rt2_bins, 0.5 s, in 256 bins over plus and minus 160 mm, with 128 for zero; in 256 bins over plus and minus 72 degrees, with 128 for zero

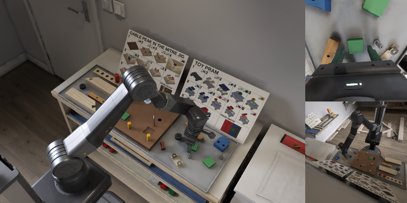R 552 -323 26, 0 0 -100, -98 -21 0, 70. Base. Camera -173 -611 1226, 53 39 -75, 59 -80 0

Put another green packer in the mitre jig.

0 128 128 128 128 128 128 175 128 128 128
